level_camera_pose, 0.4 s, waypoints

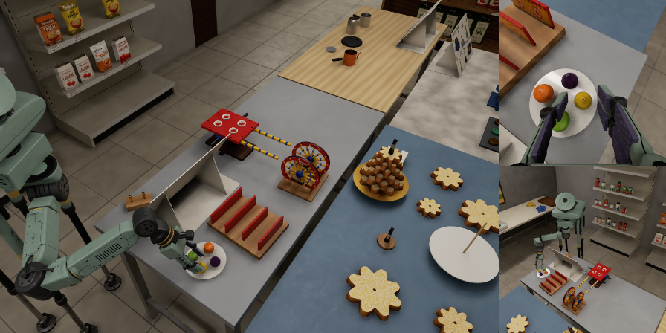R -173 1067 635, 55 83 -3, -5 0 -100, 49. Base. Camera 1140, 0 70 71, 100 0 0
R457767409555583497495500400049 B500500500

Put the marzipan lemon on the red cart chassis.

R457775409
